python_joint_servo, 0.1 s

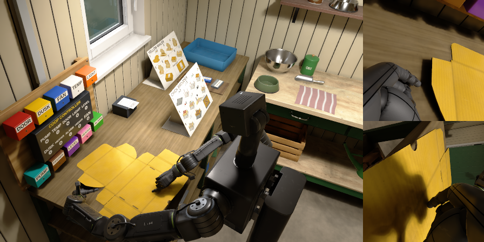R joints 44 46 -86 117 15 -34 -10, 435 -49 9, 62 1 -78, 0 100 1, 61, tips 10 -11 103, 11 90 103, 5 37 63, -9 34 56, -18 32 51. L joints 56 30 -64 40 116 -44 26, 669 191 39, -3 -89 -45, -86 -20 47, 61, tips 13 11 103, 12 -89 103, 5 -37 63, -9 -34 56, -18 -33 50. Torso joints 796. Base. Camera -116 712 1210, 39 -66 -64, -83 -56 6
right.servo_j([0.771, 0.807, -1.498, 2.036, 0.269, -0.590, -0.170])
right.gripper.move(0.061)
right.move_thumb(0.010, -0.011, 0.103)
right.move_index(0.011, 0.090, 0.103)
right.move_middle(0.005, 0.037, 0.063)
right.move_ring(-0.009, 0.034, 0.056)
right.move_little(-0.018, 0.032, 0.051)
left.servo_j([0.982, 0.524, -1.119, 0.698, 2.018, -0.761, 0.454])
left.gripper.move(0.061)
left.move_thumb(0.013, 0.011, 0.103)
left.move_index(0.012, -0.089, 0.103)
left.move_middle(0.005, -0.037, 0.063)
left.move_ring(-0.009, -0.034, 0.056)
left.move_little(-0.018, -0.033, 0.050)
torso.move(0.796)
base.move(0.000, 0.000, 0.000)

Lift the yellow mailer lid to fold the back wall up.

right.servo_j([0.771, 0.798, -1.508, 2.013, 0.277, -0.582, -0.176])
right.gripper.move(0.058)
right.move_thumb(0.024, -0.007, 0.105)
right.move_index(0.022, 0.091, 0.104)
right.move_middle(0.005, 0.036, 0.063)
right.move_little(-0.017, 0.032, 0.051)
left.servo_j([0.985, 0.520, -1.118, 0.687, 2.020, -0.766, 0.449])
left.move_thumb(0.012, 0.010, 0.103)
left.move_ring(-0.009, -0.033, 0.056)
left.move_little(-0.017, -0.033, 0.050)
torso.move(0.795)
